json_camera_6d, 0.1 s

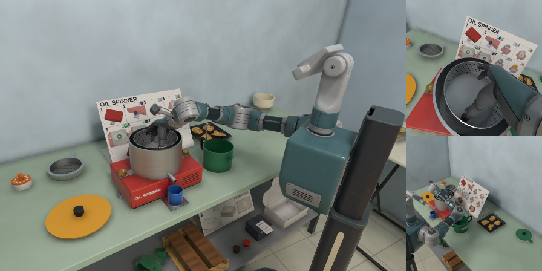R -184 33 1043, -35 87 34, -46 -48 75, 96, tips 12 -16 121, 23 126 113, 4 99 125, -13 124 115, -28 70 109. Base. Camera 1488, 6 -88 -46
{"arm": {"position": [-0.184, 0.033, 1.043], "rotation": [-0.815, -0.111, -0.569, -0.460, -0.476, 0.750], "gripper": 0.096, "thumb": [0.012, -0.016, 0.121], "index": [0.023, 0.126, 0.113], "middle": [0.004, 0.099, 0.125], "ring": [-0.013, 0.124, 0.115], "little": [-0.028, 0.070, 0.109]}, "base": [0.000, 0.000, 0.000]}

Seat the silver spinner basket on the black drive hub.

{"arm": {"position": [-0.184, 0.036, 1.044], "rotation": [-0.816, -0.110, -0.568, -0.460, -0.473, 0.752], "gripper": 0.096, "thumb": [0.015, -0.034, 0.112], "index": [0.023, 0.131, 0.109], "middle": [0.004, 0.099, 0.125], "ring": [-0.015, 0.134, 0.108], "little": [-0.028, 0.070, 0.109]}, "base": [0.000, 0.000, 0.000]}
